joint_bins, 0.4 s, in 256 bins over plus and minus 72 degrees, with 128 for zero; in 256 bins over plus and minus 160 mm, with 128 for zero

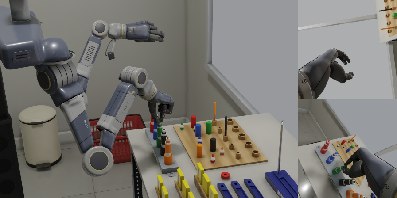R joints 66 38 -65 123 40 -92 10, 434 -216 126, 3 2 -100, 96 27 3, 1, tips 15 34 125, 16 55 126, 6 45 62, -10 43 56, -22 41 51. L joints -52 46 46 117 -2 -70 -89, 575 89 323, 88 25 -41, -40 85 -34, 33, tips 15 -22 124, 24 -71 125, 6 -71 125, -10 -40 66, -21 -39 59. Torso joints 594. Base. Camera -236 -1629 905, 37 83 -41, 91 -42 -4

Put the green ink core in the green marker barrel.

116 140 138 118 132 127 134 39 128 121 128 126 137 127 128 126 131 128 125 130 128 126 130 128 128 128 128 128 128 128 88 128 128 128 128 128 128 128 128 128 128 128 128 128 128 128 128 128 128 128
